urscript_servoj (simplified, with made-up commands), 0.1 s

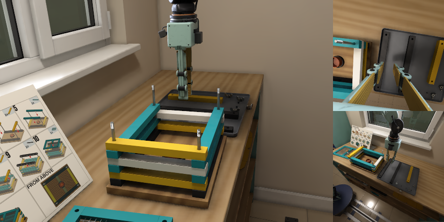R joints 23 50 91 1 40 -54, 815 -325 135, -2 2 -100, 50 -86 -2, 38. Torso joints 252. Base. Camera 31 433 492, 71 -60 -37, -66 -75 -5
servoj([0.3963, 0.8755, 1.5902, 0.0171, 0.6976, -0.9388])
rq_move(200)
set_torso([0.252])
set_base([0.000, 0.000, 0.0000])

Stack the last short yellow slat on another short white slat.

servoj([0.4227, 0.9328, 1.4769, -0.0028, 0.7290, -0.9412])
